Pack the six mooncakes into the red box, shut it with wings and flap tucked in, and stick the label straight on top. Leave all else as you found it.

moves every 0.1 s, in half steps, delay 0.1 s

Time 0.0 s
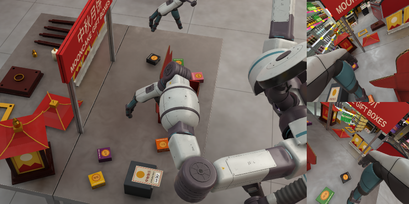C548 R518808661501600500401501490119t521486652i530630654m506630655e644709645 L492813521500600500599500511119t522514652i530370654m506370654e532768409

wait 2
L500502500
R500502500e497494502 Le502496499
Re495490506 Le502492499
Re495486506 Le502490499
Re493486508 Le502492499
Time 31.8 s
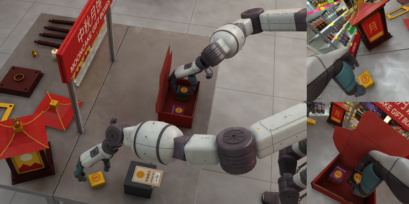C548 R535832570500600499402501522053t522521653i530594655m506595654e627796658 L440842463500600500594500534075t521490653i530394655m506394655e564750424

L503504500
hold
hold
hold
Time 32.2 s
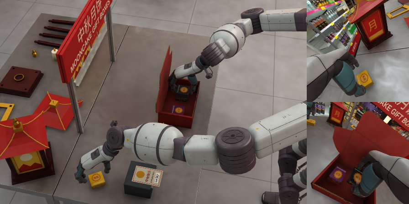C548 R535832570500600499402500522053t522521653i530594655m506595654e627796658 L440844463499600500594501534075t521490653i530394655m506394655e563750425

hold
R494512502 L500510500500498500500
R490528503 L501522502500494500500t500498500i500501500m500502500
R490556503 L502540503500494500500t500495500i500505500m500505500
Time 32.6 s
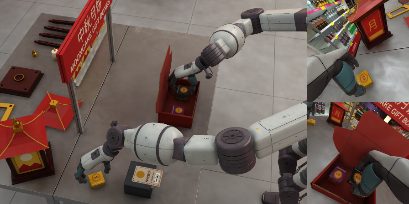C548 R535832570500600499402500522053t522521653i530594655m506595654e627796658 L440845463499600500594501535075t521490653i530394655m506394655e563751425

R491574502e515522494 L502550503500496500500t500492500i500508500m500509500
R496584501e518524494 L501546502t500490500i500510500m500510500
R498580501t500506499i500496499e518526494 L500530500500498500500t500490500i500510500m500506500
R501562502t500502500i500499500m500499500 L502516499t500498500i500502500m500501500
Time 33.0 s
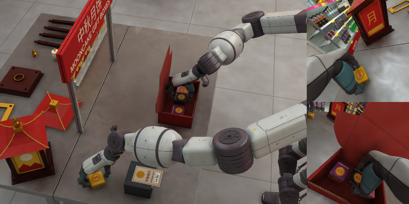C548 R533847570501600499402501522053t522521653i530594655m506595654e630800656 L440854463500600500593500538059t522482653i530402655m506403655e563756429

R503540500t500499500i500501500m500501500 Lt500496499i500502499m500501499
R500516500 Lt500493499i500504499m500503499
Rt500499500i500501500m500501500
R500494500i500501500m500501500 Lt500491499i500506499m500504499
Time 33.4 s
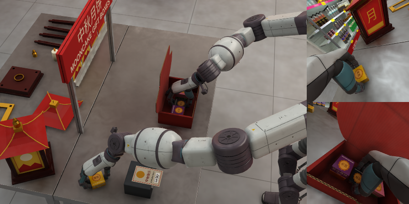C548 R533857570501600499402501522056t522519653i530596655m506596654e632804655 L441856463500600500592500539054t522479653i530405654m506404654e563757429

R500482500t500497500i500503500m500503500 L500498500i500507499
R500450500t500495500i500505500m500505500 L500488500m500505500
R503420500t500502500i500498500m500498500e483470510 L500474500t501491499m500504500
R512404499t500508500i500492500m500492500e481462514 L500450500
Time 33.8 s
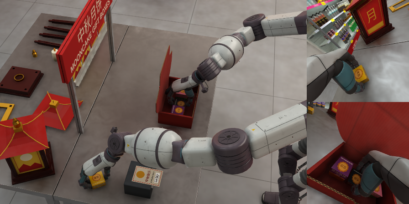C548 R533852570500600499402500522062t522517653i530599655m505599655e632803656 L440856463500600500592500539053t521479653i530406654m506405654e563757429

R520404500498502501500t500512500i500488500m500489500e488466517 L500432500500502500500
R527420510494504505500t500512500i500489500m500489500e508476524 L504418502500506500500e507452472
R528440524490508510500t500510500i500489500m500489500 L510412507500508500500e509450468
R524462542484514515500t500509500i500494500m500495500 L529424518499510498500e514456462
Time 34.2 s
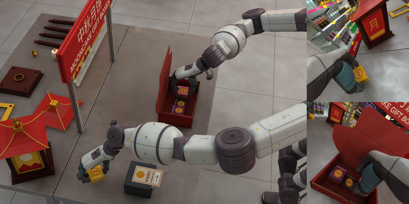C548 R536833571498600497403499523041t522527653i530588655m506588655e630796660 L441843463499600500593501537053t522479653i530406654m506405655e564749424

R518480554480518517500t500502500i500495500m500495500 L548448534499512498500e519466458
R516490558477520520500t500503500 L567476547500512500500e521476457
R513488558476522521500t500501499i500497499 L580486557502512499500
R514490559476522521500t500506499i500496499m500498499 L591498562500512497500
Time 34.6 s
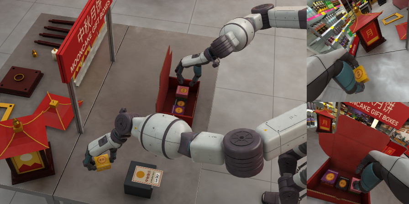C548 R540826581485598485407491535027t522533653i530580655m506581655e644796669 L450830470499600500596501529053t522479653i530406654m506405655e567741416

R516492558477520522500t500501500i500501500m501500500 L591500562502512499500
R516490558478520521500t500501500i500499500m500499500 L591502565502512499500e515492476
R516490558478520521500t499499500i500502500m500501500 L591502565500512497500e509490486
R514492559477522522500t500499500 L591502565499512498500e507494490
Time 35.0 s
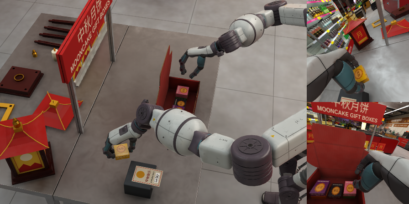C548 R542824592467590472416485551023t522536653i530579654m506580654e662796677 L469830483498600500598501521053t522479653i530406654m506405655e572740409

R516494558477522522500 L592504563500512497500e506500491
R515492556477520522500e571488522 L592502563500512497500e504500495
R515492556477520522500e568486517 L589500563500512497500
R515492556477520522500 L589500563502512499500
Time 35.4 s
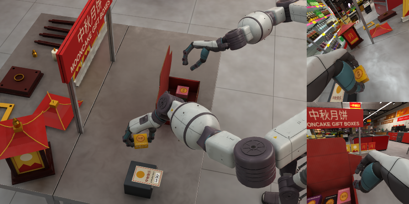C548 R545821604448578464427483567024t522536653i530580654m506580654e679794682 L488830497499600500599501512053t522479653i530406654m506405655e573739406

R515492556478520521500 L591502565502510499500
R515492554478522521500 L591502565499512498500e491502514
R513492555477522522500 L588500564499512498500e486498521
R513494555477522522500 L581500569500512497500e482500529
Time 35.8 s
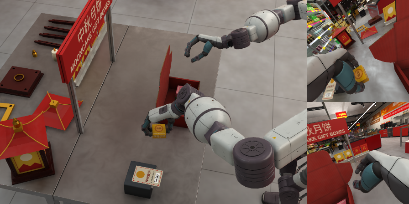C548 R547818616432562461441485579024t522536653i530580654m506581654e692792684 L508830510499600500600501504053t522479653i530406654m506405655e572740408

R513496555477520520500 L573504575500512497500e476506541
R512492553477520522500 L556498588500512500500e467506557
R512494553477522522500e546534478 L542502596499512498500e461508572
R513496550479520518500e547556463 L532502603499512498500e459506583
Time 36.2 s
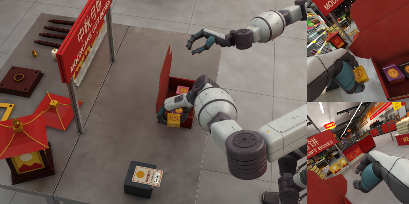C548 R549816628418543463455492589024t522536653i530580654m506581654e703793683 L523830527499600500600502495053t522479653i530406654m506405655e567741416

R509494546480518517500e545566454 L525498606502510499500e461504589
R507496532485514514500e534558455 L526498608502512499500e465506591
R506498518492510509500e524544465 L526500605500512500500e468508591
R503498508e512524479 L523500598500510500500e475508586
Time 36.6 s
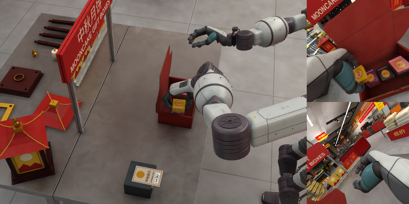C548 R551814638409528469468500595024t522536653i530580654m506581654e712804675 L529831549500600500599500487053t522479653i530406654m506405655e559742435

Re504510492 L522502586500510500500e480508577
L515498564e488504554
L509500538502504499500e494504535
L503498518
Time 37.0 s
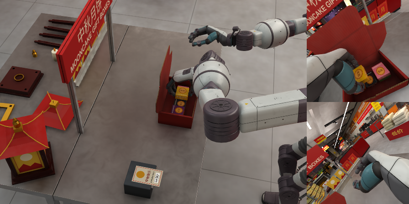C548 R551814639408526471470501595024t522536653i530580654m506581654e713807673 L534831567500600499598500480053t522479653i530406654m506405655e554744451

L502500503501502502500
R500500500
hold
L498502501
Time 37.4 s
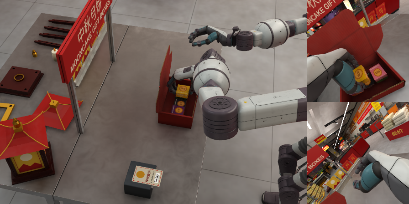C548 R551814639408526471470501595024t522536653i530580654m506581654e713807673 L534831569499600500598501479053t522479653i530406654m506405655e554744453

L494512502
L491528502
L491554502
L491574502t501493499i499504500m500503499e503540510
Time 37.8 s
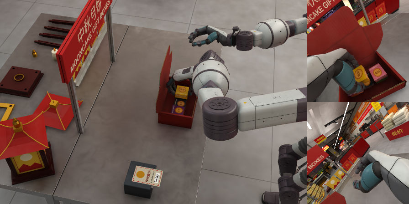C548 R551814639408526471470501595024t522536653i530580654m506581654e713807673 L533834570499600500598501479053t522479653i530406654m506405655e554746453

L496572501t500498500i500501500m500501500e503536510
L497552500t500501500i500499500m500499500e502528506
L502530499e501518502
R500498497 Lt500501500i500499500m500499500
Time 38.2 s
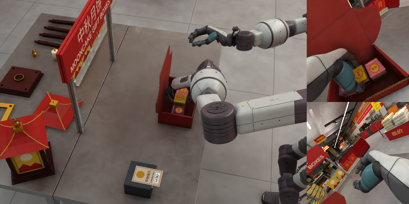C548 R551814639408526471470501595024t522536653i530580654m506581654e713807673 L532847570499600500598500479055t522480653i530405654m506405655e555753455

R492498483e495530476 L500498500i500499500m500499500
R485500466500502503500e485560454 L501492502t500503500i500497500m500497500
R475500439e465578439 L503464500t500505500i500495500m500495500
R465498416500504503500e443582433 L506432498t500501500i500499500m500499500
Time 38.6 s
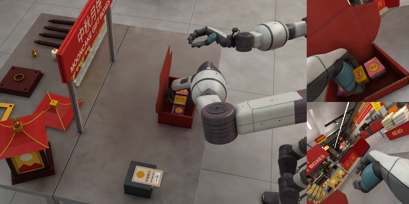C548 R550814635408526471470501595024t522536653i530580654m506581654e712813668 L532848570499600500598501479058t522482653i530403654m506403655e555754456

R458494404498504504500e429580425 L514406495t500503500i500497500m500497500
R456494401498504504500e426574421 L522396493500500497500t500505500i500494500m500494500
R456496401500504503500e426568418 L521392494t500507500i500492500m500492500
R457498399501502504500e428560414 L515390496498500497500
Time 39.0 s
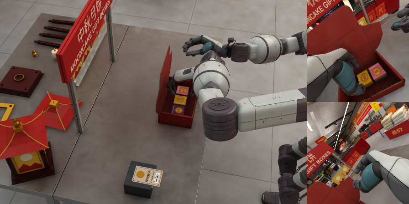C548 R541813616406523473473501596024t522536653i530580654m506581654e698830653 L535830569499600501598501479067t522486653i530398654m506398655e554744452

R456498401498502504500e430554413 L510390497496500495500
R457498402498504504500e431546411 L507386500498500494500
R457496402e433540410 L507388500498500494500
R459496401500504503500e436534411 L503388498498500494500
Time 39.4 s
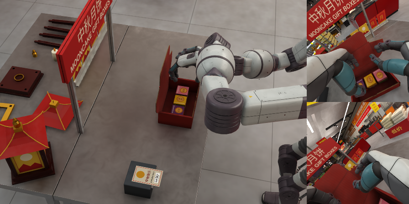C548 R532812595405520476475501597024t522536653i530580654m506581654e683842634 L538807569502600500598498479078t522491653i530393654m506393655e555730450

R462496409500504503500e441526417 L491396502498500494500
R466496421498502504500e451518427 L470404507498500494500
R475500444e467510450 L445424513498500491500
R485502466e480506470 L422444519498500491500
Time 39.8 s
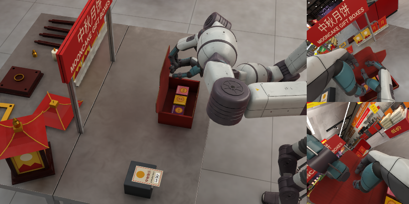C548 R524810576404518478478500597024t522536653i530580654m506581654e670847616 L536784569506600499598494479078t522491653i530393654m506393655e556718449

R492500486501500502500e490502487 L405468523498500491500
L394486525497500490500
R498500501500500500500 L389496525498500491500
L389506525498500491500e491512554
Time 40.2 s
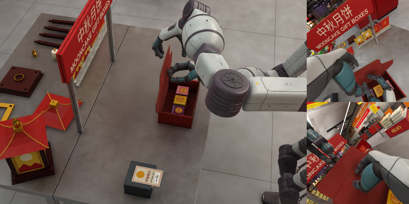C548 R522811571404517478478500598024t522536653i530580654m506581654e667848612 L517776573514599497597486479078t522491653i530393654m506393655e555716455

L401520521498500494500
L419532518498500494500
L448554511498500494500
L474568505498500494500e496536521
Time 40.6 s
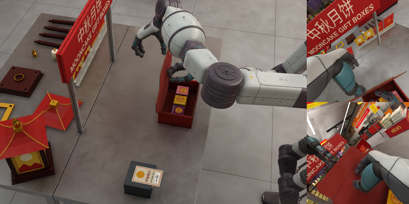C548 R522811571404518478478500598024t522536653i530580654m506581654e667848612 L497779578521598495595478479078t522491653i530393654m506393655e553720467

L491562502e497528510
L500540500500500500500e498518501
L502518499
L502508499
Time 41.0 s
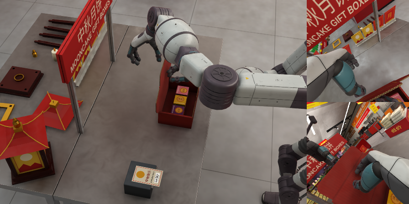C548 R522811571404518478478500598024t522536653i530580654m506581654e667848612 L493791578525597494594475479078t522491653i530393654m506393655e552726470

hold
hold
hold
hold
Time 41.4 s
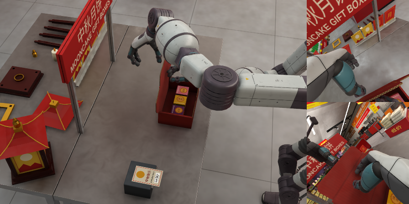C548 R522811571404517478478500598024t522536653i530580654m506581654e667848612 L493791578524597494595475479078t522491653i530393654m506393655e552727470

R497500502 L504500499
R492500503 L509500498
R488498504 L516500498
R487498502 L524500495
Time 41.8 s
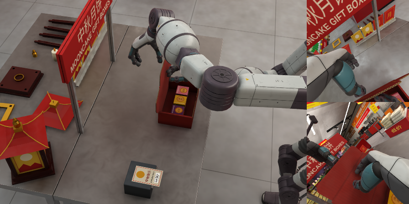C548 R521811572404517478478500598024t522536653i530580654m506581654e667848612 L495792578524597494595475479078t522491653i530393654m506393655e552727470

R491500502 L530500493
R496500501i500501501 L531500492
L534504492500500497500
L535510494t500505500e502496483
